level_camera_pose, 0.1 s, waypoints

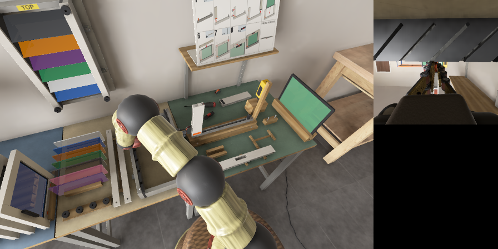R -20 766 551, 94 17 30, -31 5 95, 7. Base. Head -19 52. Camera 867, 0 79 62, 100 0 0
R495691388594517530469505595007 B500500500 E500500

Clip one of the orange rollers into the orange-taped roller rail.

R497691388593517532467501594000 B500501500 E502500
